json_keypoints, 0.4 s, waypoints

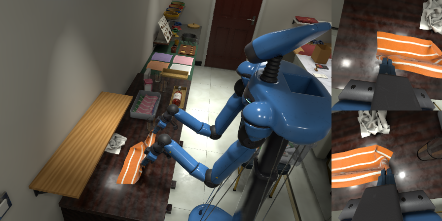R 579 -183 153, 48 1 -88, 1 -100 0, 5. L 577 112 153, 47 0 -88, 0 -100 0, 2. Base. Camera 345 1110 1247, 11 -81 -57, -98 -18 7
{"right": {"points": [521.8, -184.0, 259.0, 578.8, -170.8, 153.5, 579.1, -195.9, 153.4]}, "left": {"points": [519.8, 111.6, 258.9, 576.8, 100.5, 153.3, 576.7, 122.8, 153.3]}, "base": [0.0, 0.0, 0.000]}

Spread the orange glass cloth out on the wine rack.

{"right": {"points": [483.5, -183.7, 218.7, 536.8, -171.4, 111.4, 537.0, -194.2, 111.3]}, "left": {"points": [481.7, 111.2, 218.8, 535.2, 100.6, 111.3, 535.0, 123.3, 111.4]}, "base": [0.0, 0.1, 0.000]}
